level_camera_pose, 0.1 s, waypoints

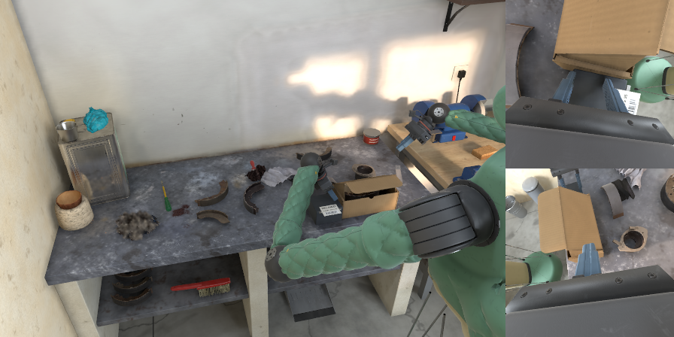R 603 950 1512, -70 70 -13, -19 0 98, 0. L 306 1113 1412, 49 87 11, 22 0 -98, 50. Base. Camera 1209, -2 57 82, 100 4 0
R651738628430570487481500598000 L577778603549587511522500402050 B500500500

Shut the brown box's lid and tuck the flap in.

R651738628430571487482499598000 L583779604550586511522500402050
